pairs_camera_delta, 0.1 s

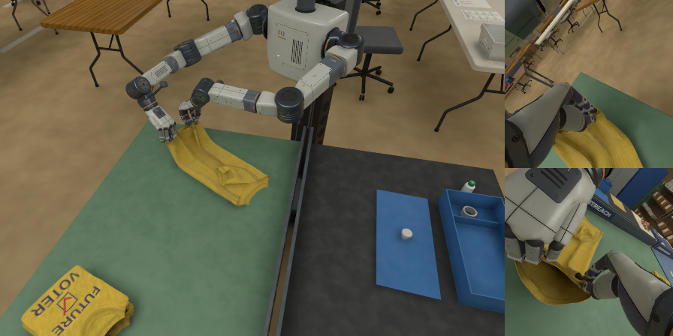R -332 -126 1320, 1 70 71, 79 44 -44, 0, tips 16 40 125, 22 52 126, 8 52 126, -13 47 122, -28 49 109. L -247 -203 1396, 1 70 71, 79 43 -44, 0, tips 14 -40 125, 21 -54 127, 2 -51 127, -12 -47 121, -28 -49 109. Camera 1769, 0 -70 -71

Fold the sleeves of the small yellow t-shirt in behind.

R: position x=-3 y=+0 z=+4 thumb thumb_x=+6 thumb_y=+43 thumb_z=-26 index index_x=-3 index_y=-24 index_z=-13 middle middle_x=-3 middle_y=-14 middle_z=-8 ring ring_x=+0 ring_y=+0 ring_z=+0 little little_x=+0 little_y=+1 little_z=+0 | L: position x=-3 y=+1 z=+4 thumb thumb_x=+7 thumb_y=-43 thumb_z=-26 index index_x=-3 index_y=+28 index_z=-14 middle middle_x=+4 middle_y=+16 middle_z=-9 ring ring_x=+0 ring_y=+0 ring_z=+0 little little_x=+0 little_y=+0 little_z=+0
